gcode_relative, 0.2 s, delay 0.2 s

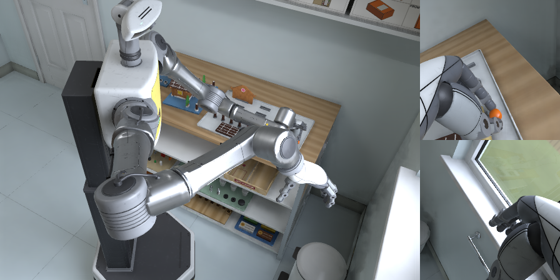R 543 -444 495, 0 0 -100, 100 0 0, 104, tips 9 -10 133, 25 112 135, 7 113 135, -11 113 131. L 759 237 48, 18 -11 -98, -52 -85 0, 4, tips 16 -36 134, 17 -65 135, 7 -47 75, -11 -44 66. Base. Camera 251 -1039 1265, 5 72 -69, 100 -3 4

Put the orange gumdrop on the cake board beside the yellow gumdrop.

T2 G91 G1 X-5.9 Y4.5 Z4.6 A0.0 B0.0 C0.3 S0.0
